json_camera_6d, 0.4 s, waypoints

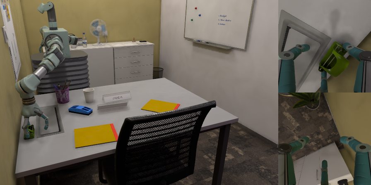R -973 -423 2355, -12 84 53, -81 -40 44, 93, tips 0 -54 146, 47 27 146, -47 27 146. L -548 193 1169, 2 94 34, -12 34 -93, 101, tips 0 62 146, 46 -27 146, -51 -32 146. Base. Camera 625, 0 -93 -36
{"right": {"position": [-0.973, -0.423, 2.355], "rotation": [-0.576, 0.377, -0.725, -0.808, -0.396, 0.436], "gripper": 0.093, "thumb": [0.000, -0.054, 0.146], "index": [0.047, 0.027, 0.146], "middle": [-0.047, 0.027, 0.146]}, "left": {"position": [-0.548, 0.193, 1.169], "rotation": [0.993, 0.026, -0.114, -0.116, 0.344, -0.932], "gripper": 0.101, "thumb": [0.000, 0.062, 0.146], "index": [0.046, -0.027, 0.146], "middle": [-0.051, -0.032, 0.146]}, "base": [0.000, 0.000, 0.000]}

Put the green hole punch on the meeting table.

{"right": {"position": [-0.973, -0.423, 2.355], "rotation": [-0.576, 0.377, -0.725, -0.808, -0.396, 0.436], "gripper": 0.093, "thumb": [0.000, -0.055, 0.146], "index": [0.047, 0.027, 0.146], "middle": [-0.047, 0.027, 0.146]}, "left": {"position": [-0.548, 0.193, 1.169], "rotation": [0.993, 0.027, -0.114, -0.116, 0.343, -0.932], "gripper": 0.103, "thumb": [0.000, 0.064, 0.146], "index": [0.047, -0.028, 0.146], "middle": [-0.052, -0.033, 0.146]}, "base": [0.000, 0.000, 0.000]}
